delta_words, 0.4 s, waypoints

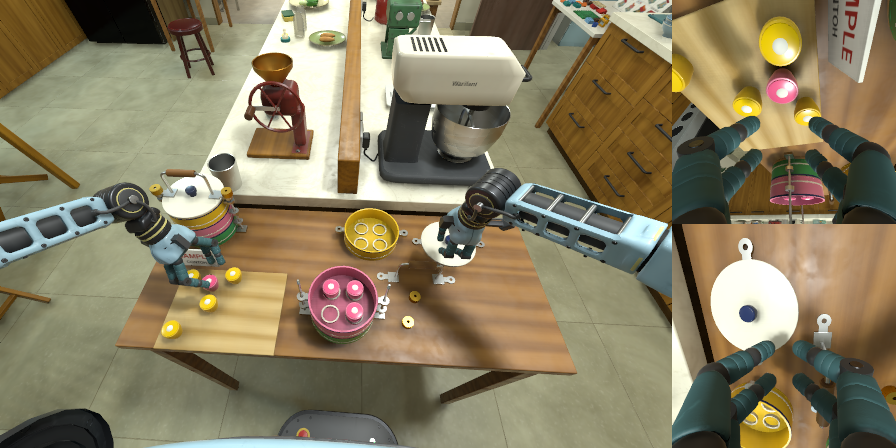R 275 583 382, 1 99 17, -7 17 -98, 15, tips 19 -16 131, 19 16 131, -19 16 131, -19 -16 131. L -293 586 310, 43 89 -14, 31 0 95, 45, tips 19 31 131, 19 -30 131, -19 -30 131, -19 30 131. Base. Head 4 53. Camera 682, 0 80 60, 100 0 0

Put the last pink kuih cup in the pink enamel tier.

R right 0t500500500i500501500m500500500r500500500 L left 4 down 47 near 1 tipaway 0 close 1i500500500m500500500r500500500 E500500
